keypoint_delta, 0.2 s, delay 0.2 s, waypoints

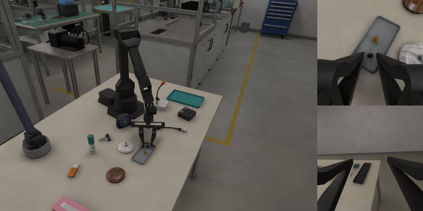R -589 396 29, 98 9 -15, -16 10 -98, 66. L -21 650 682, 1 82 -58, -100 1 0, 24. Camera 667, 2 54 84, 100 -5 0

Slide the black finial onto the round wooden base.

R500500500 L501500501516499499480500498
